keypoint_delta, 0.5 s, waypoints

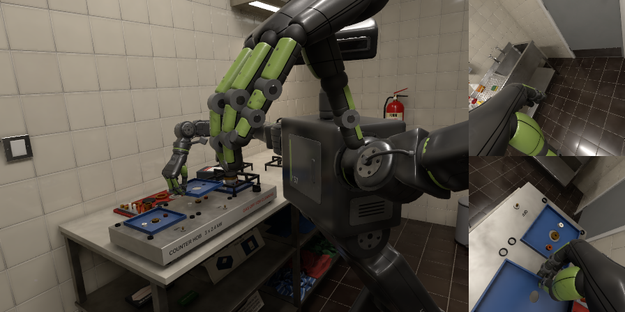R -211 352 1073, 15 97 19, -59 24 -77, 0, tips 15 41 124, 23 52 125, 6 53 125, -10 43 56, -22 42 51. L 47 49 260, 0 100 0, 97 0 26, 96, tips 15 12 123, 21 -106 124, 4 -106 125, -13 -107 122, -28 -104 102. Base. Camera 1350, -1 21 98, 100 6 0

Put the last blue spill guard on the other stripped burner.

R500523501500500500500500500t508546470i494477487m498482490r500500500l501499501 L501500501 B500500500
